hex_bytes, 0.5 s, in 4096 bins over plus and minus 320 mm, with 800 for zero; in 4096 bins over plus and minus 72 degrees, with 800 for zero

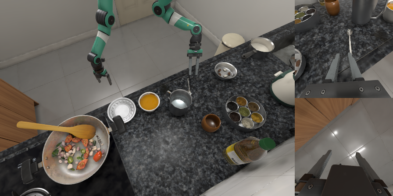R -366 897 642, -2 100 -3, -96 -1 27, 80. L 244 738 579, -2 72 -70, -100 0 2, 26. Base. Camera 1595, -5 87 49, 100 5 0

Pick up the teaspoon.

8008008008008008000008BD89991E7BE80C838ACF800800800
